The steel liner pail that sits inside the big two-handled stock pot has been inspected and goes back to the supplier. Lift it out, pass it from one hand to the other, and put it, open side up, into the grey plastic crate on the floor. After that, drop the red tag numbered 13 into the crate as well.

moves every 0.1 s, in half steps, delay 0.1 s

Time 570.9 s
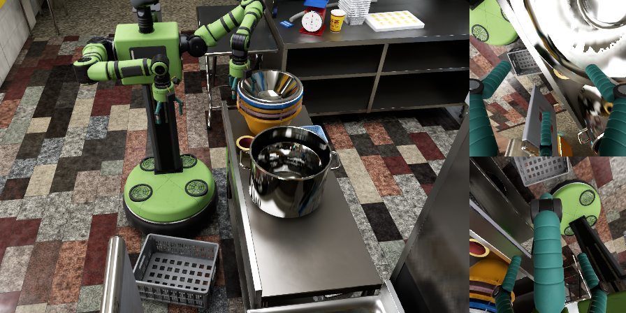C541 R435743597500600500401500488102e365694600 L509737632500600500599500512102e524671700

hold
R500496500 L500496500
R500482500e500482500 L500482500e500482500
R500464500e500464500 L500464500e500464500
R500444500e500446500 L500444500e500448500
R499432502e502436501 L500432500e499440502
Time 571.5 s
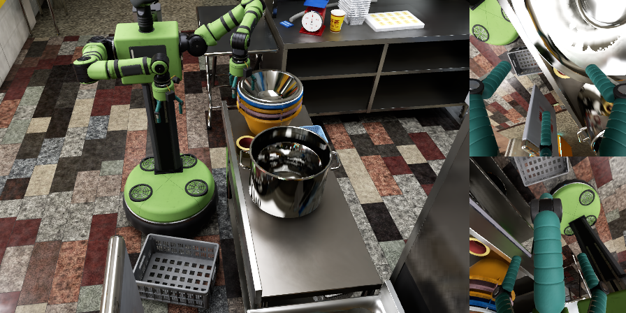C541 R435741597500600500401500488102e365692600 L509735632500600500599500512102e524669700

R500430500e502436501 L500430500e499438502
R500436500e500438500 L500434500e499438502
R500440500e500440500 L500440500e500440500
R500442500e500442500 L500442500e500440500
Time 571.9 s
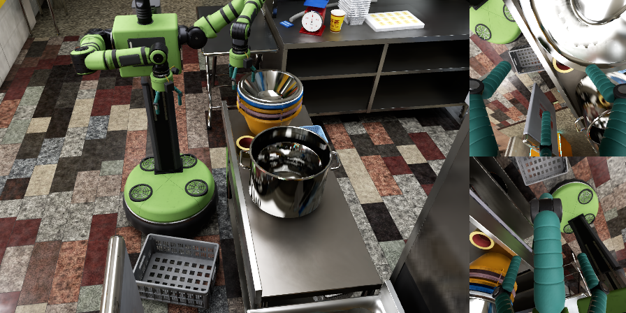C541 R435729597500600500401500488102e366680600 L509723632500600500599500512102e524657700

R500448500e500444500 L500448500e501442498
R500462500e498454499 L500462500e501450498
Le503470499
R500492500
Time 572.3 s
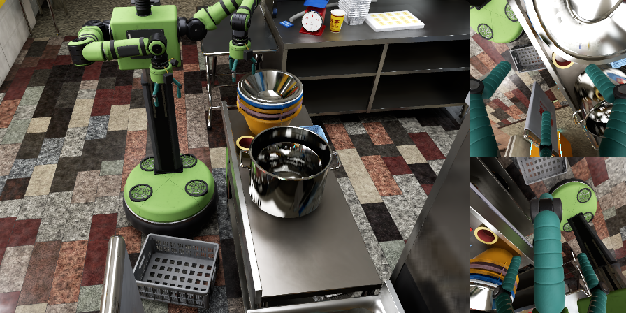C541 R435721597500600500401500488102e365672600 L509715632500600500599500512102e524649700

hold
hold
hold
hold
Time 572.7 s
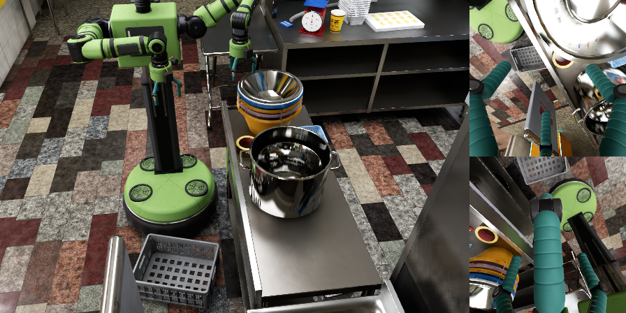C541 R435721597500600500401500488102e365672600 L509715632500600500599500512102e524648699

L500498500
L505496496497500501500
L516494487494502501500
L528490476489504502500e514524504
L544486462484508502500e521538504
